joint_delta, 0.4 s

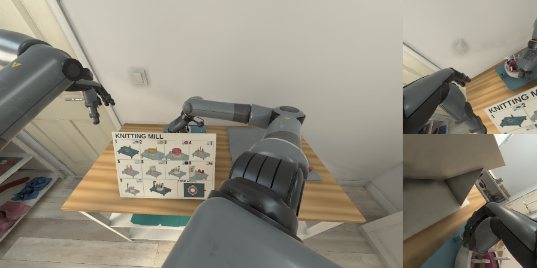R joints -19 80 12 111 100 -54 -47, 475 -442 919, 10 -8 -99, 64 77 0, 17, tips 16 27 123, 25 60 124, 6 61 125, -14 43 56. L joints 94 8 -52 64 68 -75 23, 604 -232 1165, 0 1 -100, -65 76 0, 96, tips 17 13 122, 29 -106 123, 6 -107 125, -18 -107 121. Torso joints 660. Base. Head -58 42. Camera 94 -71 1421, 39 -63 -67, -85 -53 0

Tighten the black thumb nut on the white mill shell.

R476506507520460534570485t504531488i499485494m500483492r500499500 L501499500498500500500500
